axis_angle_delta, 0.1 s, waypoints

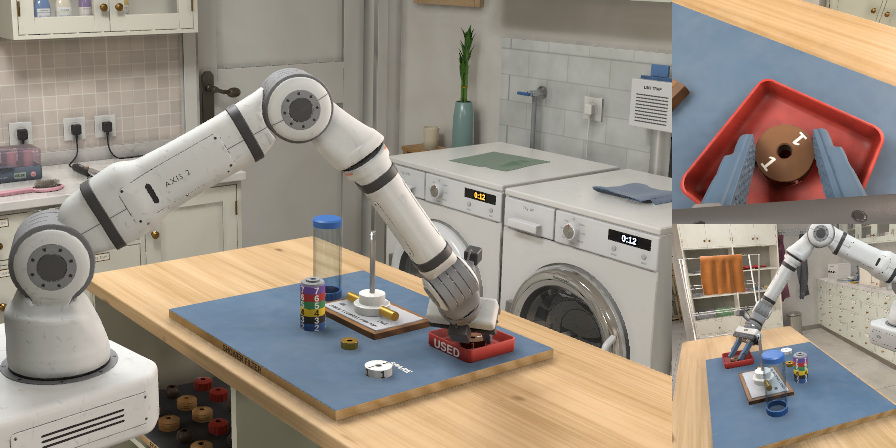R 721 -223 45, 69 34 -64, 44 -90 -1, 43. Camera -637 -1317 683, 66 70 -25, 73 -69 1

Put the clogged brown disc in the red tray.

position: 0.1 0.0 -0.1; rotation: -0.99 -0.08 0.10 0.2; gripper: 5.4
